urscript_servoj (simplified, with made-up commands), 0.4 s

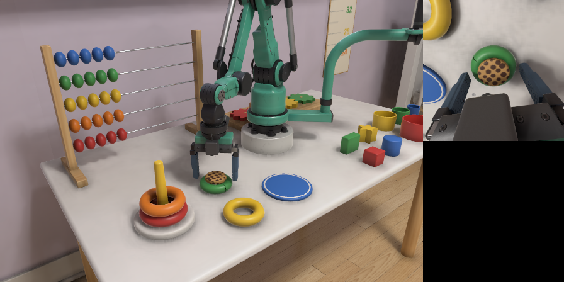R joints 23 22 152 0 90 -23, 247 -106 535, 0 0 -100, 0 -100 0, 76. Camera 887 11 898, -90 -17 -40, -17 98 -4
servoj([0.4076, 0.3760, 2.6451, 0.0011, 1.5706, -0.4073])
rq_move(0)

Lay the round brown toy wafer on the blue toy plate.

rq_move(119)
